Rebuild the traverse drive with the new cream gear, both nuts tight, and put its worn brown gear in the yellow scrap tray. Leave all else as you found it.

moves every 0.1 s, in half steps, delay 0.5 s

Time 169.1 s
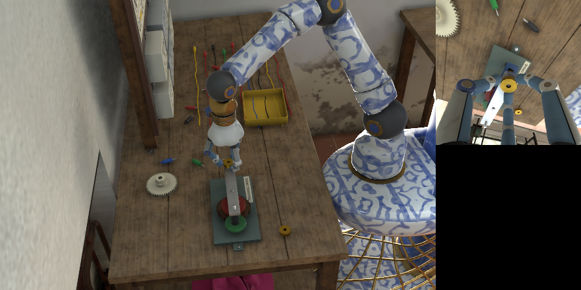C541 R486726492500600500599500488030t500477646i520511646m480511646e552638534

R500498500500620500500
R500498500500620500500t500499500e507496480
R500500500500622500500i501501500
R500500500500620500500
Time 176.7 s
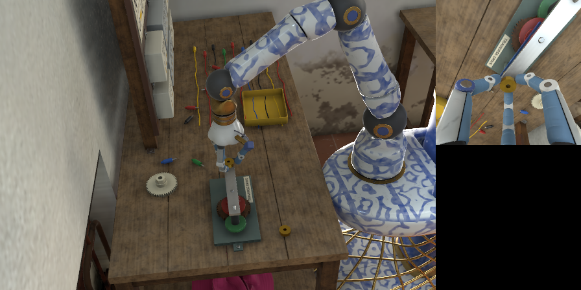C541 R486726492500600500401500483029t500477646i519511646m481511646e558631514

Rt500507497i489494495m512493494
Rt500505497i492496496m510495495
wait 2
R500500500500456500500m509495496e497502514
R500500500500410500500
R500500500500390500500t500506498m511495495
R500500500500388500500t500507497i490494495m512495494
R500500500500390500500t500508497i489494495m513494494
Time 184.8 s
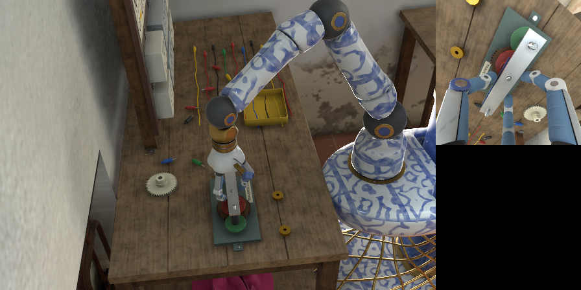C541 R486731473500600500400500492045t500470647i527516646m474515647e549636513

Ri497494498m503494498
Ri498494498m502493498
hold
R500496500
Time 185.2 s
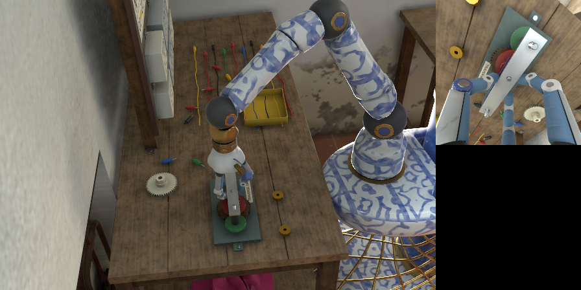C541 R486731473500600500400500492033t500473646i519513645m480513645e549635513

R501478501i499493498m501492498
R503458500
R511452498
R527460494
R554486488i495496497m506495497
R579516485500500497500
R590540483
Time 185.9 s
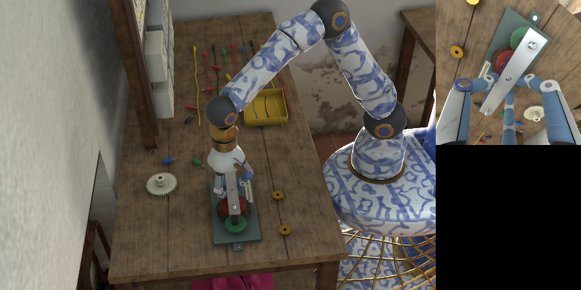C541 R486729473500600500400500492031t500473647i518512645m483512645e550635513

R587554483503500497500
R580564484
R570570485
R551570491
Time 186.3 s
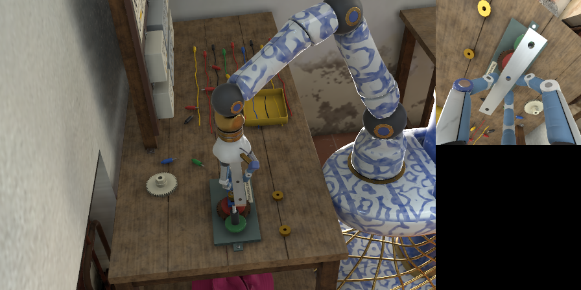C541 R492722472499600500400499492031t500473647i518512644m482512645e558631512

R529564496
R511548498
R504530499t500507497i498496499m503495498e470510506
R501514499t500502500i499499500m501498500e481506506
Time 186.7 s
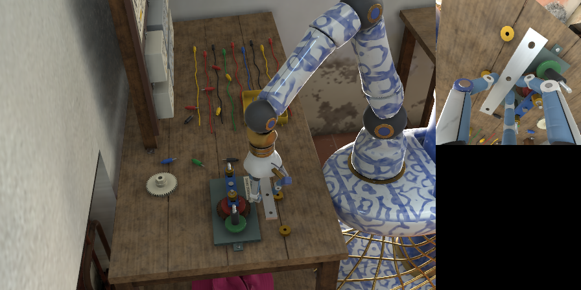C541 R510733468501600502400501492030t500473647i517513644m484513644e566628508

Rt500499500i501500500m499500500e494502503
Rt500499500i501501500m499501500
Rt500498500i502501500m498501500
Rt500498500i502501500m498501500
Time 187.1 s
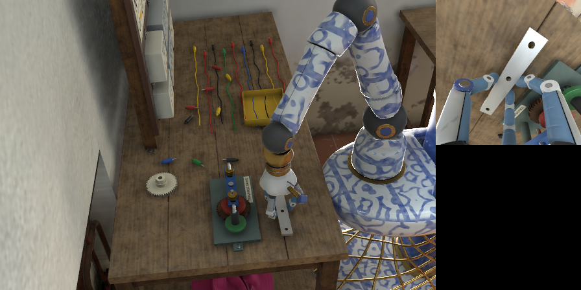C541 R518746467501600502400501492029t500473647i516513644m484513644e562630507

Rt500498500i502501500m497501500
Ri502501500m496501500
Ri504501501m495501501
Rt500500499i505500502m495501501
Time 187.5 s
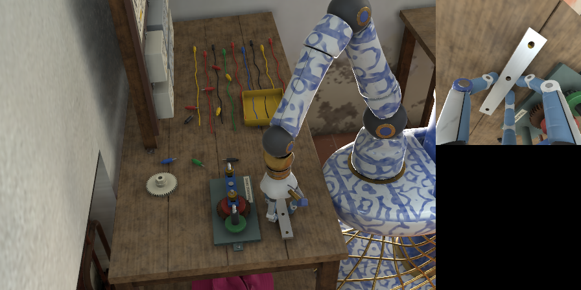C541 R518748466501600501400501492032t500471647i517513644m483513645e560630508

Ri505500502m496501501
Rt500501500i504500502m497500501
hold
hold
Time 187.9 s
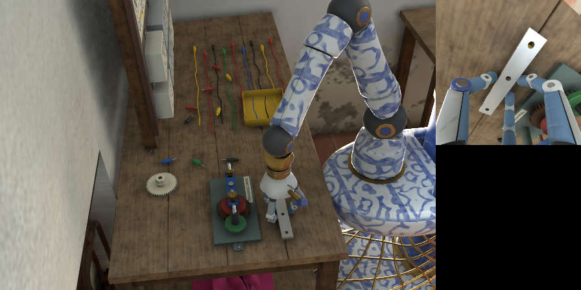C541 R518748467501600501400501492038t500469647i520515644m480515645e560630508

Rm499500500
R500496500t500503500i497498500m502499500
R500476500t500503499i497498499
R497452503500502500500t500506498i493496497m507496498
R482430516500508500500t500509497i489494496m511494496
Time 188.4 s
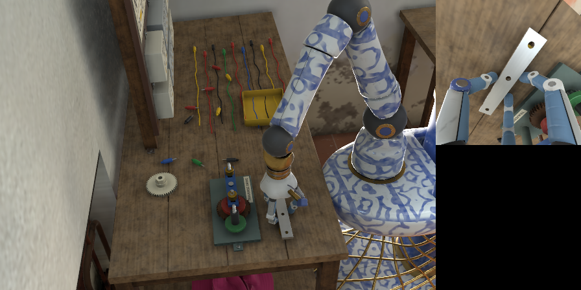C541 R518748467501600501400501492044t500470647i526515647m474515646e560630508

R463420531500518500500t500508497i490494496m510494496
R446424544500526500500t500498501i503502502m497501502
R434434552500530500500
R427442559500534500500
R422450563499538501500t500498501
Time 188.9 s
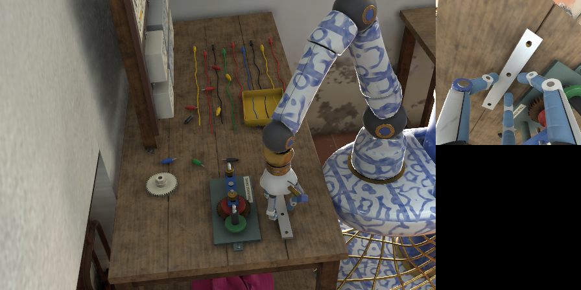C541 R518743467501600501400501492037t500473646i522513646m477514646e564629508

R422462563499538501500
R426476562501536501500
R443502547501526501500
R465528527501516501500
